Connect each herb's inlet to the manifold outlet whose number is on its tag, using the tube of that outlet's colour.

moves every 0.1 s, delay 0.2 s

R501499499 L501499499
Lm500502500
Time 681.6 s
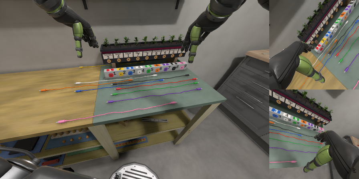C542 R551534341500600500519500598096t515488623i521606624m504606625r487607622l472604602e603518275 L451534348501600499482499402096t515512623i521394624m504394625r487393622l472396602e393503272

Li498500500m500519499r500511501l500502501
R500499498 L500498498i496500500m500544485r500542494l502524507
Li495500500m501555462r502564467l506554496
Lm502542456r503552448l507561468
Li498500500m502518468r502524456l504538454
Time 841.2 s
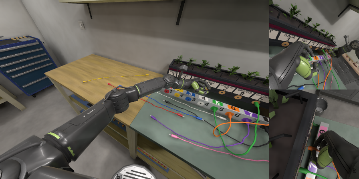C542 R675598315481578560565556449001t517535606i518558608m506545564r490543557l478542552e632562233 L597584337572521434432500426009t518470607i518437607m506456574r490460566l479461560e479575314

R501498506501500499500i506476481
R501497507502500499500
R502498509
R502498511502500499500
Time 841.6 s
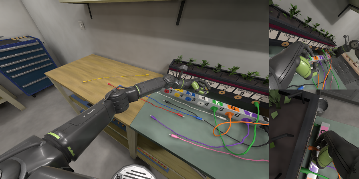C542 R675598317482577561566555449000t515536606i518559608m506545563r490543556l478542551e632562234 L597584337572521434432500426009t518470607i518437607m506456574r490460566l479461560e480575315

R502498512
R501497511502499499500
R500496509
hold
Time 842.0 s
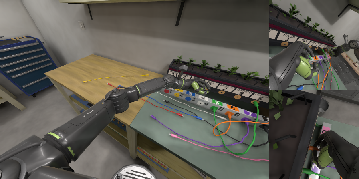C542 R676598319482577561566556449000t513537605i518559608m506545563r490543556l478542551e631563236 L597584337572521434432500426009t518470607i518437607m506456574r490460566l479461560e480575315

hold
R499497503t506521486i505478484
R497498499t503509495i502489495
R497498499t500499500i500501500
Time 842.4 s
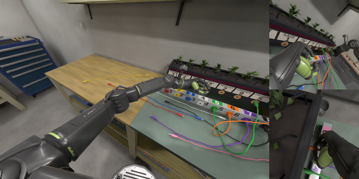C542 R676598319483577562566556450000t514537605i518559608m506545563r490543556l478542551e632563236 L597583337572521434432500426009t518470607i518437607m506456574r490460566l479461560e479575315

Rt499497500i499503500
Rt499495501i499505500
Rt501494501i499504500m500499504r500499504l500499503
Rt503496500i500503499m500499506
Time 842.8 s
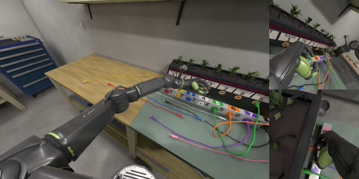C542 R676598318483576562567556451003t513535605i518562608m506545563r490543556l478542551e631563233 L597584337572521434432500426009t518470607i518437607m506456574r490460566l479461560e479575314

R498496497t503498500m500500507r500498507l501498506
R500490491i500500499m500500506l500499504
R501483483t502500500i500499500m500500505r499501503l500500503
R498480475m500499504r500500502l500500502
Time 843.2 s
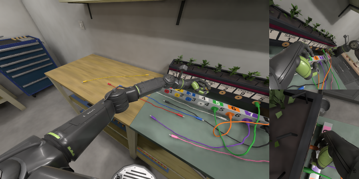C542 R675597317482576562567556451009t516530606i518565608m506544569r490541562l479540555e632562232 L597584336572521434432500426009t518470607i518437607m506456574r490460566l479461560e479575314

R494482472t501500500m500500502r500500502
R494488481
R497495493500500501500l500500501
Rr500499501
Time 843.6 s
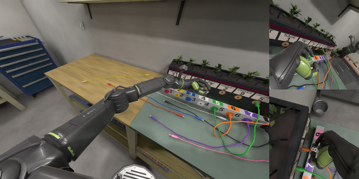C542 R675590308483576563567556451009t517530606i518565608m506543574r490541565l478540558e632558222 L597584337572521434432500426009t518470607i518437607m506456574r490460566l479461560e479575314

Rm500500501
Rl501499501
hold
R498498498
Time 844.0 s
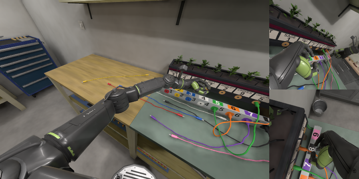C542 R675590307482576562566556451009t517530606i518565608m506544574r490540566l478540559e632558222 L597584337572521434432500426009t518470607i518437607m506456574r490460566l479461560e479575314

hold
hold
hold
R493492492 L488498504
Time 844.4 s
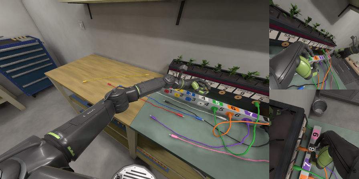C542 R675590307482576562566556451009t517530606i518565608m507543574r490540566l479539560e632558222 L597584337572521434432500426009t518470607i518437607m506456574r490460566l479461560e479575314

R484486487 L476498509500499500500
R470486495 L464498514500498500500
R457490508500499500500 L456498518500498500500
R453494516500493498500 L452499521500498499500e460502510
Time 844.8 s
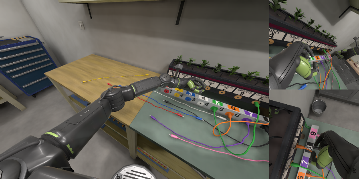C542 R668586304482576563566556451009t517530606i518565608m507543574r490540566l479539560e632555218 L588584341573521435434500425009t518470607i518437607m506456574r490460566l479461560e469576318

R454497517501487496500 L452499522500498499500
R456498517502484496500 L453499521500498500500
R456497517502483496500 L453499520
R456497517502482496500 L452499520500499500500
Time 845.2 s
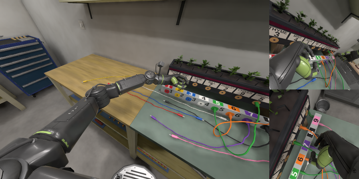C542 R648584311476576560576553463009t517530606i518565608m507543574r490540566l479539560e633556218 L568584350575521438436500423009t518470607i518437607m506456574r490460566l479461560e452577321

R456497518502482495500 L452499520500498500500e469500500
R455497519502482495500e500504515 L452498521500498500500e470498499
R457497518502483495500 L453498521500498500500e475503497
R457497518503483496500 L453499521500498500500e478506495
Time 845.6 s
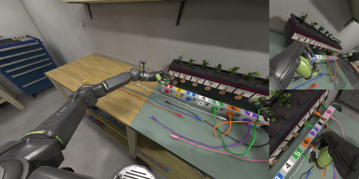C542 R627583320466577554588547489009t517530606i518565608m507543574r490540566l479539560e633558224 L545583361577521440439500421009t518470607i518437607m506456574r490460566l479461560e437578320

R456498519502483496500 L453499520500498500500
R457498519502483495500 L453499520
R457498519502483495500 L453500521500498499500
R457498519502483495500 L453499521500498499500
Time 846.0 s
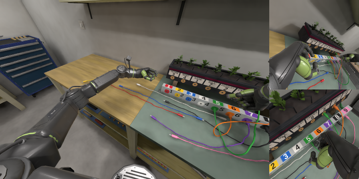C542 R610583327459578547591541511009t517530606i518565608m507543574r490540566l479539560e632561234 L527583369579521442441500419009t518470607i518437607m506456574r490460566l479461560e428579318

R456498518502483495500 L453498520500498500500
R456498519502483495500 L452498520500498500500
R457498519503483495500 L453499520500498500500
R457498519503483496500e487503532 L456499519
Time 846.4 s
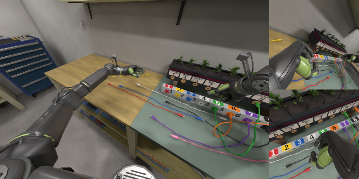C542 R589583337454581537587532538009t517530606i518565608m507543574r490540566l479539560e629565248 L504583380581520446444500417009t518470607i518437607m506456574r490460566l479461560e422579316

R457498519502483496500e486502532 L460499517500499500500
R457498519502483495500e483501534 L468498513500498500500
R457499519502483495500 L478499509
R457498519503483495500 L488499504
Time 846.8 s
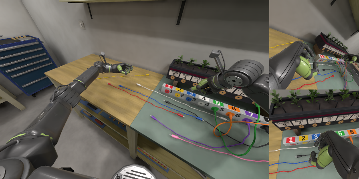C542 R570582345451583527576525561009t517530606i518565608m507543574r490540566l479539560e623566261 L488583387583520448447500415009t518470607i518437607m506456574r490460566l479461560e422575317

R458497519503483495500
R458498519502483495500
R457498519502483496500
R457498520503483496500e474497527
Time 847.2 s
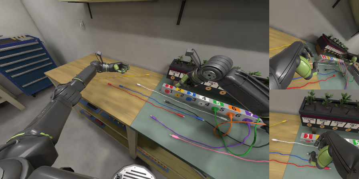C542 R551582353452586516559517579009t517530606i518565608m507543574r490540566l479539560e613567275 L487583388583521448446500416009t518470607i518437607m506456574r490460566l479461560e423574318

R457498520503484495500e473494526
R457498519502486495500
R457498518502488497500
R458497518502492499500 L500498498
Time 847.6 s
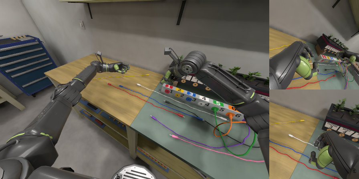C542 R531582362455589508539512591009t517530606i518565608m507543574r490540566l479539560e601565287 L487584388583521448446500416009t518470607i518437607m506456574r490460566l479461560e424574318

R461498517
R469499513
R478498509
R490498504
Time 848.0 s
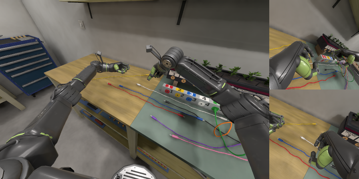C542 R517582368456589506535511593009t517530606i518565608m507543574r490540566l479539560e587563295 L487584388583520448446500416009t518470607i518437607m506456574r490460566l479461560e424574318

hold
hold
hold
hold
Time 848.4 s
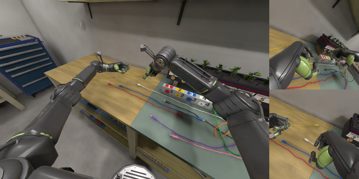C542 R514582369455589507535510593009t517530606i518565608m507543574r490540566l479539560e584563297 L487583388583521448446500416009t518470607i518437607m506456574r490460566l479461560e424574318

hold
R501499499
R502499499 L503498497
hold
L501499498
hold
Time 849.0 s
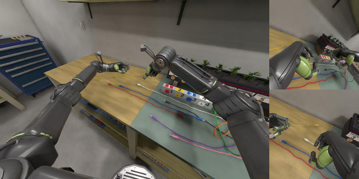C542 R514582370455589507535510593009t517530606i518565608m507543574r490540566l479539560e584563296 L487583387583521448446500416009t518470607i518437607m506456574r490460566l479461560e423574318

hold
B499497496
B495486482
R503499498 B490472464
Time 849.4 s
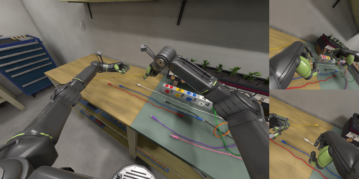C542 R514582370455589507535510593009t517530606i518565608m507543574r490540566l479539560e585563296 L487584387583520448446500416009t518470607i518437607m506456574r490460566l479461560e424574318

B487462452
B486460450
R502498498500500500500 B488466458
B493480475
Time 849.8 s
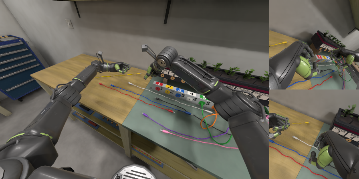C542 R516582369455589507535511593009t518530606i518565608m507543574r490540566l479539560e585563296 L488583387582521447446500416009t518470607i518437607m506456574r490460566l479461560e423574317

hold
hold
hold
hold
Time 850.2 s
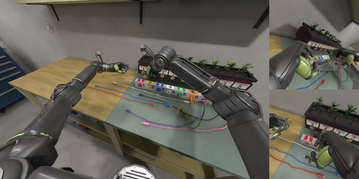C542 R513582370456589507535511593009t518530606i518565608m507543574r490540566l479539560e582563298 L486584388583520448447500415009t518470607i518437607m506456574r490460566l479461560e423574318

hold
hold
hold
hold
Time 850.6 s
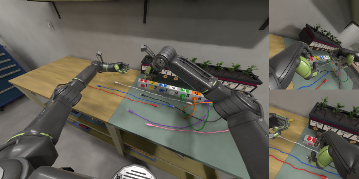C542 R515582370456589507535511593009t518530606i518565608m507543574r490540566l479539560e584563296 L487583387583521448446500416009t518470606i518437607m506456574r490460566l479461560e424574318

hold
hold
R502508497
R502519496
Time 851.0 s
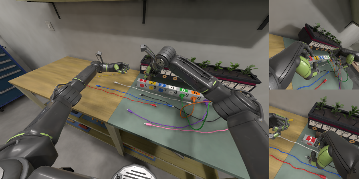C542 R514582370456589507535511593009t518530606i518565608m507543574r490540566l479539560e584563297 L487584387583520448447500416009t518470607i518437607m506456574r490460566l479461560e424574318

R502530495
R501538494 L500499498
R501542494
R501543494e504522492
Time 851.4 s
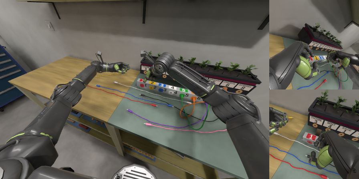C542 R515592369456589507535511593009t518530606i518565608m507543574r490540566l479539560e585571295 L487584387583521448446500416009t518470607i518437607m506456574r490460566l479461560e424574318

R501541494e503519493
R502536494
R502528495500501500500
R501518496
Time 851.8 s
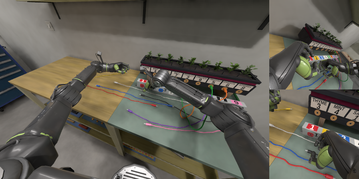C542 R515611367456589507535510593009t518530606i518565608m507543574r490540566l479539560e587580291 L487584387583520448446500416009t518470606i518437607m506456574r490460566l479461560e424574318

R500509497
hold
R501499499
hold
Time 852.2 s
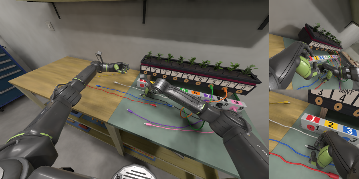C542 R515618366456589507536510593009t518530606i518565608m507543574r490540566l479539560e587583290 L487584387583521448446500416009t518470606i518437607m506456574r490460566l479461560e424574318

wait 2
R500504504500499500500
R500510509
R500514508500499500500
R501515504
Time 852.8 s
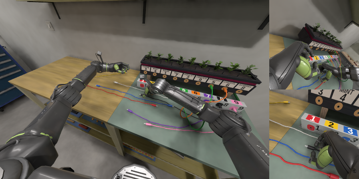C542 R515620367456589507535511593009t518530606i518565608m507543574r490540566l479539560e586583290 L487583388583521448446500416009t518470607i518437607m506456574r490460566l479461560e424574318

R500513500
R500509499
R501505499
hold
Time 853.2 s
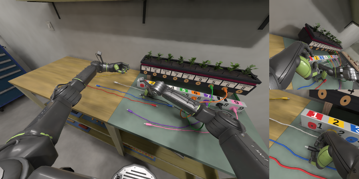C542 R515626370456589507535510593008t518530606i518564607m507543574r490540566l479539560e584586290 L487583387583521448446500416009t518470607i518437607m506456574r490460566l479461560e424574318

hold
Ri499501502
Rt500504500i500497502
R501502497
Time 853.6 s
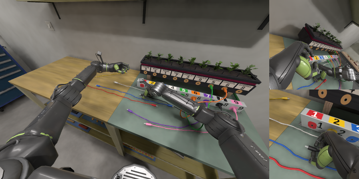C542 R515626370456589507535510593008t518530606i518563606m507543574r490540566l479539560e584586290 L487584388583521448446500416009t518470607i518437607m506456574r490460566l479461560e424574318

R500502497t500504500i500497501
R500502497t500503500i500496501
Rt500498500i500500501
R500500497t500501498i500498499m500500499r500500499l500500499
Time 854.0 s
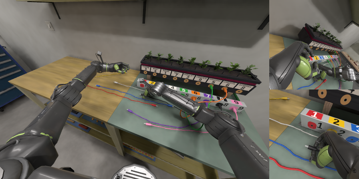C542 R515626370456589507535510593003t518534606i518560607m507543574r490540566l479539560e584586290 L487584388583521448446500416009t518470607i518437607m506456574r490460566l479461560e424574318

R500500497t501505496i501495497m500500497r500500497l500500497
R500499498t501508496i501493496
Rt501505498i501495498m500500497r500500497l501500497
Rt500503500i500496500m500500497r500500497l501501497
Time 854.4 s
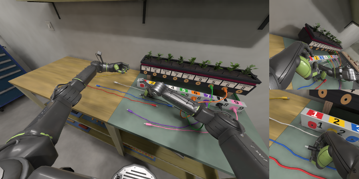C542 R515626369456590506535510593001t518535605i518559606m507544572r490540564l479539557e584586290 L487584388583521448446500416009t518470607i518437607m506456574r490460566l479461560e424574318

Rt500502500i500497500m500500497r500500497
R501497499t500503499m500500497r500500497l500500498
R501487499i501496498m500500497r500500497l500500498
R501475497t500505498i501495498m500500497l500500498e504487504
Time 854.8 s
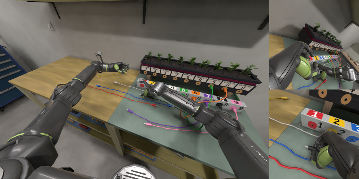C542 R515626369456589506535511593002t518534606i518558608m507544569r490540560l479540554e584586290 L487584387583521448446500416009t518470606i518437607m506456574r490460566l479461560e424574318

R501467486m500500497r500501498l500501498e510485501
R501465472500502501500m500500497e515488497
R503469461499507502500t501506498i501495497l500501499
R503475455497511503500t501507497i501493496m500501498r499501499l500501499
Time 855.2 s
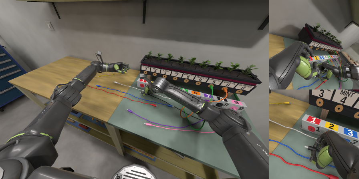C542 R515613364455589507536510593001t517534606i519558608m507544565r491540558l479540552e589581290 L487584387583520448446500416009t518470607i518437607m506456574r490460566l479461560e424574318

R505479453497513504500t501508496i501492496
R509481454497514504500t502509496r499501499l500501499 L503498498
R517483456497514504500t502511495i502490495r500501499e516499490 L512498495
R526484459496514504500i502489494r500502499e522498486 L524499490
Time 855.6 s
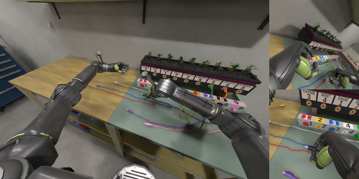C542 R517604345452587514552515584002t518535606i518558608m507545563r490541557l478541551e595581287 L487584388583520448446500416009t518470606i518437607m506456574r490460566l479461560e424574318

R534486466496514504500e525499482 L537499486
R539488470497514504500t501511494e527498478 L546499484
R543489474497514504500e529496474 L550499483
R545490478496514504500e533487471 L551499482
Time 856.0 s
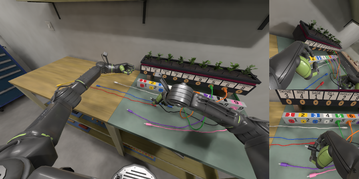C542 R531597330451584521567522570001t518535606i518558608m507545563r490543556l478542551e605580279 L502583383583521447446500416009t518470606i518437607m506456574r490460566l479461560e423578317

R547491481496514504500e535482466 L550498482
R548491483497514504500e532486462 L550498482
R547492484497513504500t501509496i502491495e529488459 L550498483
R547493485497513504500t500506498i501494497 L549499483
